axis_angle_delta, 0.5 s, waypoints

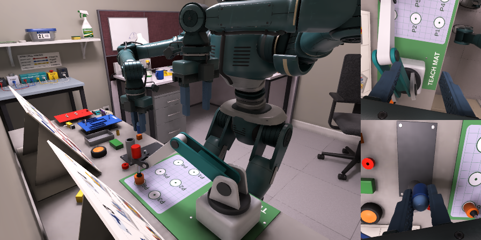R 434 -142 117, 0 1 -100, -27 96 1, 22. L 419 136 260, 1 0 -100, -100 7 -1, 56. Base. Camera 803 519 452, -60 -70 -38, -75 66 -3

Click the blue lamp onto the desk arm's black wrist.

right position: 3.9 5.0 2.3; gripper: 1.3
left position: 0.0 0.0 0.0
